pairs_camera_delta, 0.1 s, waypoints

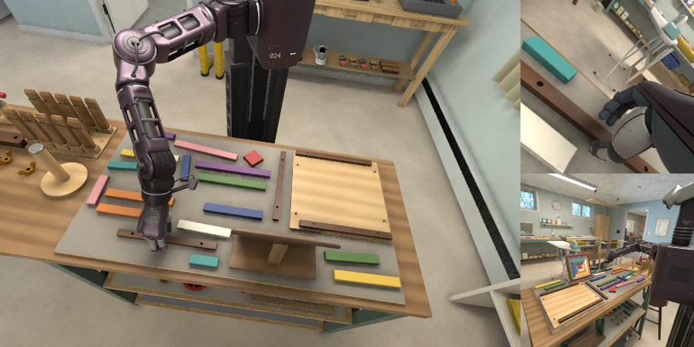R -241 162 640, -9 58 81, -11 80 -59, 28, tips 13 19 104, 20 59 105, 5 60 105, -8 34 55, -18 33 50. Base. Camera 665, 9 -58 -81

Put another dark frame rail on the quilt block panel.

position x=-1 y=+4 z=+6 rotation rx=-0.4 ry=+0.0 rz=+0.3 grip=+1 thumb thumb_x=+0 thumb_y=-1 thumb_z=+0 index index_x=+0 index_y=+1 index_z=+0 middle middle_x=+0 middle_y=+0 middle_z=+0 ring ring_x=+0 ring_y=+0 ring_z=+0 little little_x=+0 little_y=-1 little_z=-1 | base forward=+0 left=+0 turn_left=+0.0
